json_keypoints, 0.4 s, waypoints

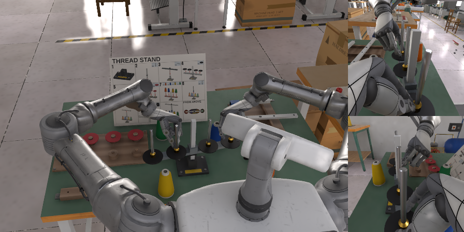R 576 -109 123, -52 15 -84, 28 96 0, 21, tips 14 24 134, 16 75 135, 7 47 76, -11 44 69. L 565 99 123, -59 -14 -79, -23 97 0, 0, tips 17 -43 135, 18 -53 135, 7 -48 70, -11 -46 62. Base. Camera -359 210 1028, 76 -9 -64, -12 -99 -1
{"right": {"points": [637.8, -126.5, 224.3, 569.8, -128.2, 123.4, 581.2, -88.9, 123.4], "thumb": [14.2, 23.9, 134.1], "index": [16.3, 75.0, 135.4], "middle": [7.0, 47.0, 76.4], "ring": [-10.6, 43.7, 68.9]}, "left": {"points": [636.2, 115.5, 218.4, 562.9, 108.3, 123.1, 567.6, 88.8, 123.1], "thumb": [17.3, -43.5, 135.3], "index": [18.3, -53.0, 134.9], "middle": [6.8, -47.6, 70.2], "ring": [-10.9, -45.8, 61.7]}, "base": [0.0, 0.0, 0.000]}

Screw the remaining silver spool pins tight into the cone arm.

{"right": {"points": [637.8, -120.9, 224.6, 571.7, -124.5, 123.3, 577.3, -93.5, 123.4], "thumb": [15.1, 33.5, 132.7], "index": [16.9, 66.8, 133.8], "middle": [7.0, 47.3, 79.8], "ring": [-10.6, 43.9, 70.2]}, "left": {"points": [631.0, 113.5, 214.7, 557.3, 106.1, 119.8, 562.0, 86.7, 119.7], "thumb": [22.2, -81.7, 116.1], "index": [25.5, -19.6, 115.4], "middle": [6.8, -47.3, 72.8], "ring": [-10.9, -44.8, 64.3]}, "base": [-0.1, 0.0, 0.000]}
